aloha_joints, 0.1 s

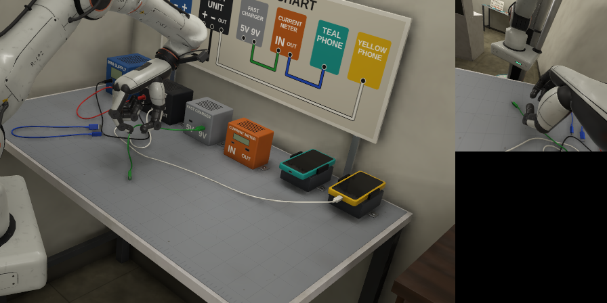R joints -34 46 70 -46 142 158, 458 272 98, -10 -29 -95, -99 -8 13, 6, tips 24 47 155, 25 87 157, 9 62 105, -14 57 94, -31 55 85. Torso joints 460. Base. Camera 60 -885 674, 45 78 -44, 89 -43 14
[-0.597, 0.796, 1.227, -0.809, 2.476, 2.757, 0.05, 0.024, 0.047, 0.155, 0.025, 0.087, 0.157, 0.009, 0.062, 0.105, -0.014, 0.057, 0.094, -0.031, 0.055, 0.085, 0.460, 0.000, 0.000, 0.000]

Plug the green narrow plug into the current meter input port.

[-0.593, 0.847, 1.198, -0.891, 2.625, 2.758, 0.05, 0.024, 0.047, 0.155, 0.025, 0.086, 0.157, 0.009, 0.062, 0.105, -0.014, 0.058, 0.093, -0.030, 0.055, 0.085, 0.460, 0.000, 0.000, 0.000]
